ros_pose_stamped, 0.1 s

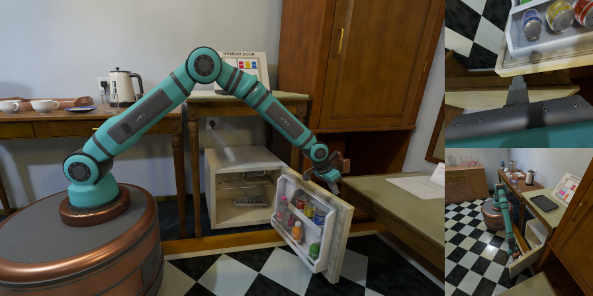R 919 -570 494, 43 -30 -85, 37 92 -14, 0. Base. Camera 18 -961 967, 56 77 -31, 81 -59 0
pose: {position: {x: 0.9191, y: -0.5702, z: 0.4943}, orientation: {x: 0.165, y: 0.948, z: -0.115, w: 0.246}}
gripper: {position: 0.0000}
base: {forward: 0.0000, left: 0.0000, turn_left: 0.000}

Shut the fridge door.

pose: {position: {x: 0.9618, y: -0.5929, z: 0.4977}, orientation: {x: 0.155, y: 0.966, z: -0.069, w: 0.195}}
base: {forward: 0.0001, left: 0.0002, turn_left: 0.000}
